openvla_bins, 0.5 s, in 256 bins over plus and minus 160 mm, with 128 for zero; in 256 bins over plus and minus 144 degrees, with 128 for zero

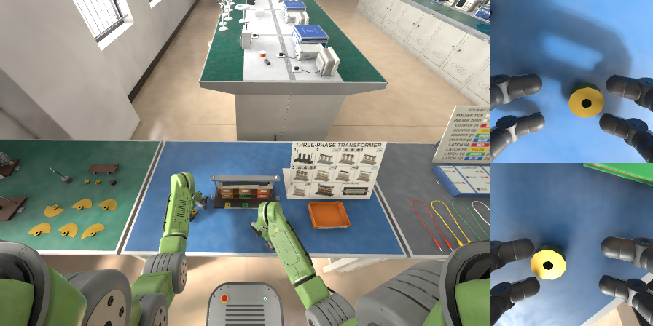R 87 328 824, 0 61 79, 64 61 -47, 51, tips 18 -36 132, 18 31 131, -18 31 130, -18 -36 130. L -239 232 901, -1 61 79, -55 66 -52, 48, tips 19 34 131, 18 -30 131, -18 -30 131, -18 33 131. Base. Head 0 52. Camera 1677, 0 -61 -79

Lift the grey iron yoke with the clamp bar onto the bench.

128 128 128 128 128 128 94 129 129 127 128 128 128 128 128 128 128 129 128 128 127 127 128 128 128 93 129 124 129 128 128 128 128 128 128 128 124 128 128 128 128 128 128
